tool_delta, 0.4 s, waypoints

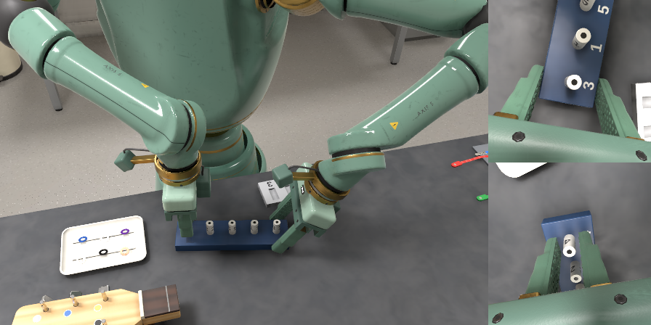R -96 619 507, 1 100 0, -6 0 100, 21. L 60 643 510, -50 87 -1, -2 0 100, 54. Camera 663, 0 69 73, 100 0 0

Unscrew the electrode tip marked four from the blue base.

R500499501500501597500 L501500500499500501490
